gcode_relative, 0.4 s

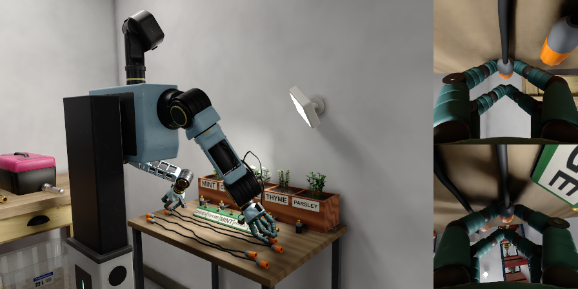R 421 -268 828, 12 -68 -73, 99 4 12, 15, tips 18 -14 130, 19 17 131, -19 3 128, -19 -8 128. L 427 334 827, 10 68 -73, -99 15 0, 14, tips 19 15 129, 19 -15 130, -19 -5 127, -19 5 127. Base. Camera -537 -909 1305, 72 68 -11, 68 -73 -2

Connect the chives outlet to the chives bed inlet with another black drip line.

T1 G91 G1 X-0.9 Y1.6 Z6.4 A2.2 B-3.3 C-4.3 S0.0
T2 G91 G1 X0.3 Y1.6 Z6.9 A-6.0 B-1.0 C1.7 S0.5
